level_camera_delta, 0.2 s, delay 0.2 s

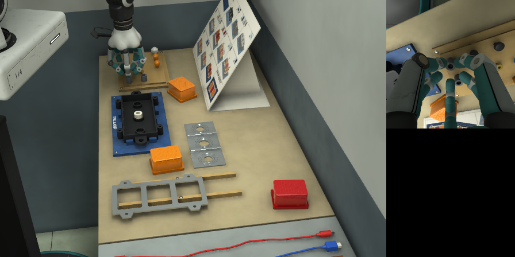R -232 838 1564, 0 100 0, 91 0 41, 31, tips 0 -23 146, 22 -7 147, 14 19 147, -14 19 147, -22 -7 147. Base. Camera 901, -2 57 82, 100 3 0

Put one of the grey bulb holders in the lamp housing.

R501521500500500500499i500500500m500500500r500500500l500500500 B500500500
